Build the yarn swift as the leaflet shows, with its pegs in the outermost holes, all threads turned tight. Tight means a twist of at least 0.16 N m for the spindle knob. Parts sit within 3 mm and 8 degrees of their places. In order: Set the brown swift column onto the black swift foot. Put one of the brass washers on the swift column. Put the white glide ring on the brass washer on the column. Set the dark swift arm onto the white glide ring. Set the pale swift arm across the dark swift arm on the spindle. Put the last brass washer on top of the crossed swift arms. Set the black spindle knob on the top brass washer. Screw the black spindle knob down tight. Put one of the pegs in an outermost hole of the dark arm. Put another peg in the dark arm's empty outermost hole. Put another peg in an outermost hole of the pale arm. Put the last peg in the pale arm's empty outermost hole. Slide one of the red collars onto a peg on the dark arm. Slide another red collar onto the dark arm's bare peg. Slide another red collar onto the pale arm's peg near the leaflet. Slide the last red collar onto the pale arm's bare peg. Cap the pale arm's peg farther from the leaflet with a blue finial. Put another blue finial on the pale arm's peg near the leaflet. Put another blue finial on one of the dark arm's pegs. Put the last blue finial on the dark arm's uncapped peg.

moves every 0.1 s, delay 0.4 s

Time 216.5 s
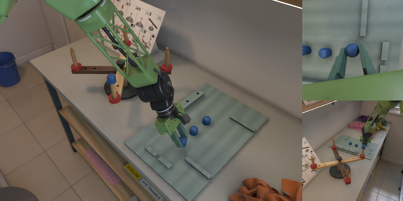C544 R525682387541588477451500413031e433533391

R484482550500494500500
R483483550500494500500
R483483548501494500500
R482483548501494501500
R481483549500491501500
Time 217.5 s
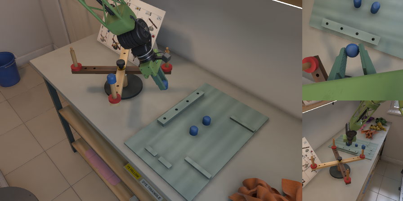C544 R509662442546588490479500402031e412518419

R477482548500488500500
R477483549500488500500
R478484548500489501500
R477483547500489500500
R476483548501489500500
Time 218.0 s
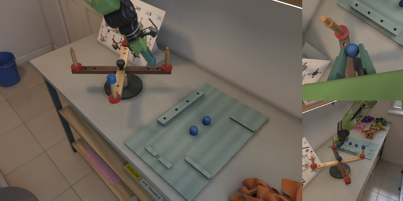C544 R498652469547588502504500400031e400512428

R476483548501489500500
R477483547500489500500
R477483546500489500500
R478484541500491501500
R481487535500492501500
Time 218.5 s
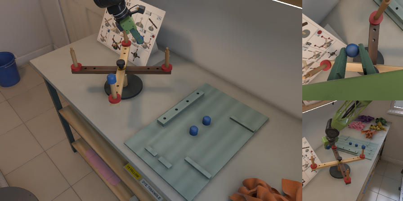C544 R483641499545588513528500404031e387507439

R485490528501494500500
R489492522501495500500
R493494515500496500500
R495497510500498500500
R497499505
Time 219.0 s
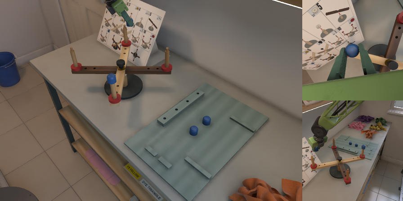C544 R472634520542588520543500410031e379506446

hold
R500500499
hold
hold
hold
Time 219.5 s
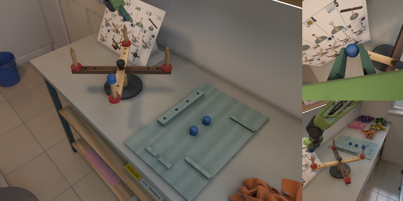C544 R470632525541588522546500411031e377506448

R495504503
R490507506
R491510505
R495511503
R499511502
R500511501
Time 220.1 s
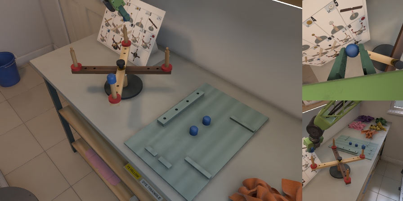C544 R469632525541588522546500411031e377506448

R500511499
R500510500
R500506500
R499503500
hold
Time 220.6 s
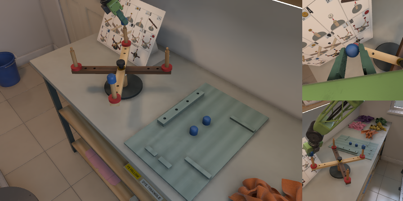C544 R467639527541588522546500411031e378508451

hold
hold
R500502500
R500504500
R501504500
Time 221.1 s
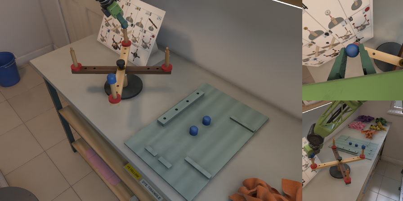C544 R467641527541588522546500411031e379509452

R500502500500500500515
hold
hold
hold
hold
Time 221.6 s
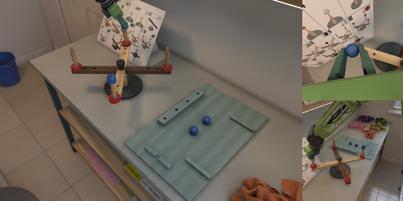C544 R467643527541588522546500411031e379510452

hold
R500489500
R501479499
R503472493
R507474486499500501500
R514482473499500502500
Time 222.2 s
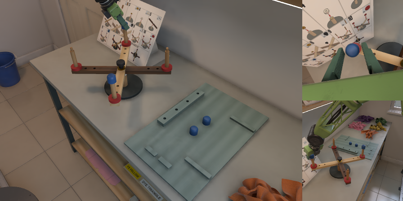C544 R467641527541588522546500411046e379509452

R520494462499500503500
R524506457
R524511457499500502500
R524514457498500502500
R525515457499500502500
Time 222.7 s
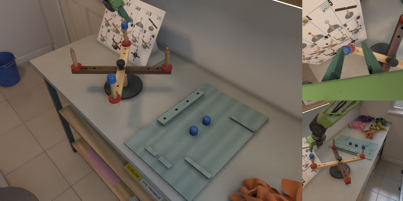C544 R472630516539590521546500411046e378504442

R526515458499500502500
R527515458
R528515459499500501500
R528513459499500502500
R528514460499500502500
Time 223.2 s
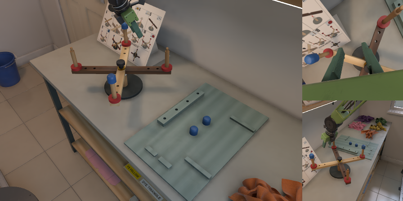C544 R484637494536591519546501411046e387505433

R529515461499500502500
R530515461
R531514462498500501500
R532514463498501502500
R533515463499501502500
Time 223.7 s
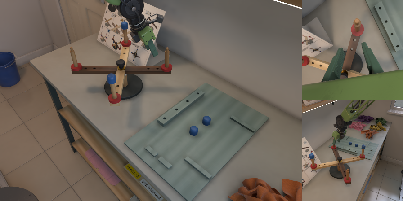C544 R500645471533593518547501412046e400509423

R533515463499500501500
R534514464499500501500
R534514465499500502500
R535514465
R535515467499500501500
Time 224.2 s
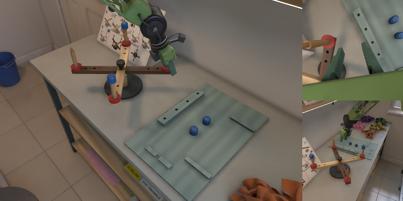C544 R518653450529594516546501411046e414518413

R536515467499500502500
R536519468498500502500
R533523470498500502500
R526529478
R518533484
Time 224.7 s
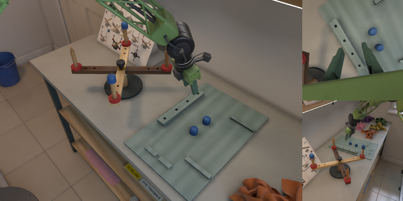C544 R539662428525596514547501412046e432533401

R509525492500500500500
R502513498
R499504500
hold
hold
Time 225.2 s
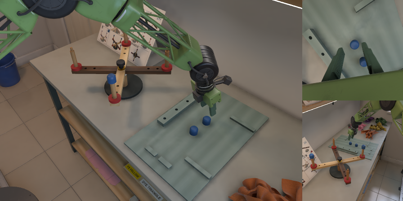C544 R551677417523597513547501412046e444548395

hold
R500508500
R500517501
R500524501
R500524500
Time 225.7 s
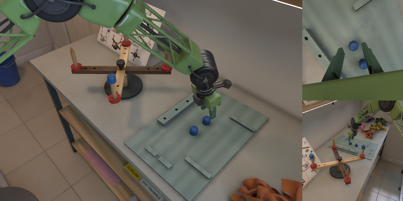C544 R551678417523596513547500412046e444548396

R500519500
R500514500
R500507500
R500503500
hold
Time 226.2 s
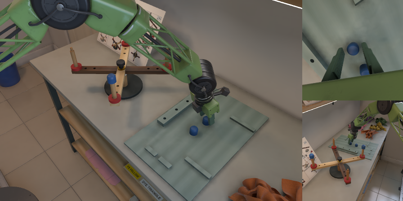C544 R551688417523596513547500412046e448554396

R500500500499500500481
hold
hold
hold
hold
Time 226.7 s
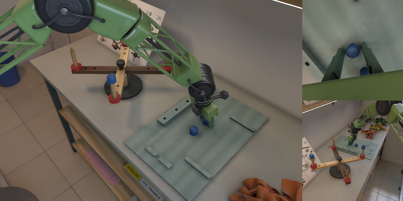C544 R551691417523596513547500412046e449556396

R500500500500500500493
R500500500500500500504
hold
hold
hold
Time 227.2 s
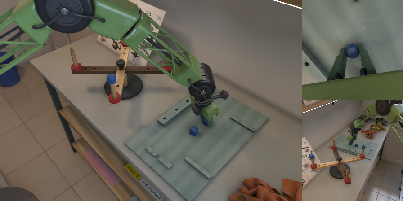C544 R551691417523597512547500412031e449556397

hold
R500489500
R499476501
R496461505501498500500
R493455511500496500500
R488454519500495500500
R483457526500495501500
R480463531500495501500
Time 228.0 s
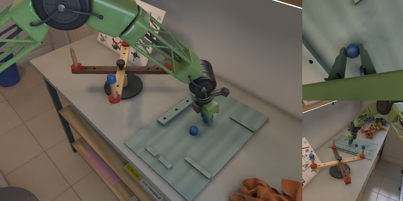C544 R551684418523596512547500412031e445550396

R478467535500495500500
R476471538500495500500
R475473539500496500500
R475474539501496500500
R475474539501495500500
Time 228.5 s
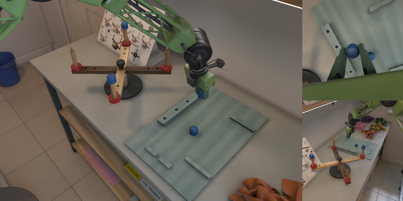C544 R542661431522597514555500417031e433535403

R475473538500495500500
R475474539500496501500
R476475538500496501500
R479477534500496500500
R484482525500497500500
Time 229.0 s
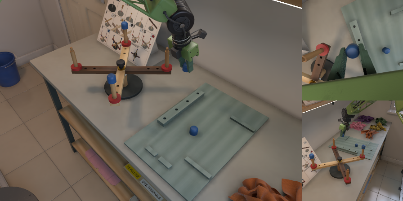C544 R530647451521596517562500421031e422525412

R489489516
R495495509501499500500
R498497504
R499499501
hold
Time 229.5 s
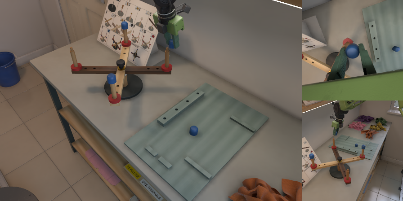C544 R518634470520596517567500426031e412518420

R500500500
hold
hold
R495505505
R491510509
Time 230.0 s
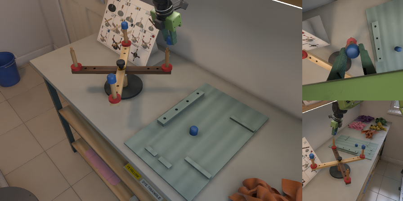C544 R516632472519596519568500426031e410517421

R494513507
R498514502
R500514500
R500513500
R500509499
R500505499
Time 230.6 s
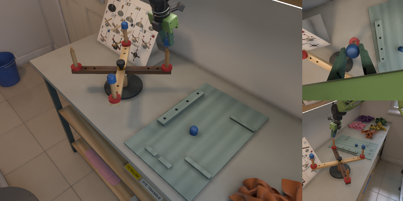C544 R514636475520596518568500427031e410518423

R500502500
hold
hold
hold
R500502500
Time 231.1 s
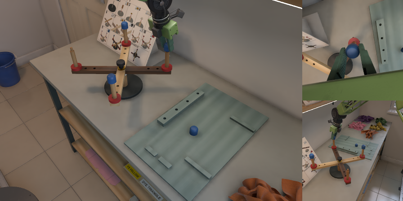C544 R514642475520596519568500426031e412520423

R500504500
R500504500
R500502500500500500515
hold
hold
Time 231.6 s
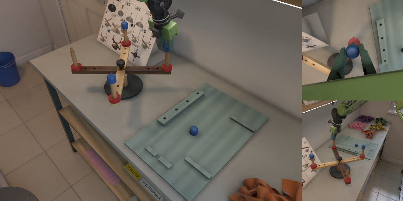C544 R514643475519596518568500427031e412520424

hold
hold
hold
R500489500
R500478499
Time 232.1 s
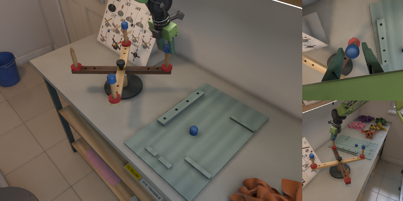C544 R514644475519596518568500427046e413520424

R501471493499501501500
R505473485498502502500
R510484471497504503500
R513497459497505504500
R516509453497504503500
R516515452498504503500
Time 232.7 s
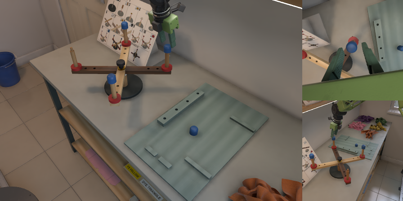C544 R515634473519597517567500426046e410517422

R515517452498504503500
R516518452497503503500
R516517453497503503500
R516517453498504502500
R515519453498504503500
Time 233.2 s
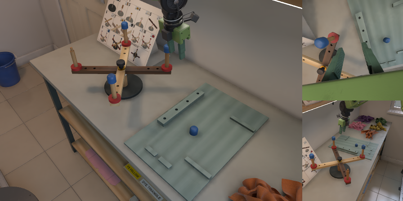C544 R522635449514598511561501421046e415518412

R515522454497503503500
R514528458497504503500
R511534463498505504500
R509540470498504503500
R507546478497503503500
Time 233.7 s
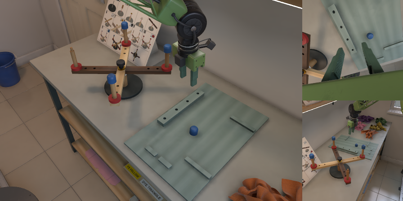C544 R532647420508600506555500416046e427527398

R504547486497503503500
R502545493498503503500
R500530497
R500514499500501500500
R499504500500501500500
